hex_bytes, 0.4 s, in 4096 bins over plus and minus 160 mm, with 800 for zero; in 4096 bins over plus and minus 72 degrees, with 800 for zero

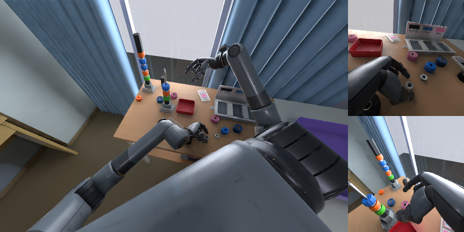R 90 387 516, -69 63 -37, -39 11 91, 33, tips 17 12 123, 27 80 125, 6 44 75, -13 40 66. L 161 559 249, 66 73 -17, -11 -13 -99, 21, tips 17 -21 124, 26 -72 125, 6 -44 75, -13 -40 66. Base. Head -27 56. Camera 579, 0 83 56, 100 0 0

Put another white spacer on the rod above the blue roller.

800800800800800800A878008008008008008008008008008008008007E17F6858800800800C8D800800800800800800800800800800800800800800800800800
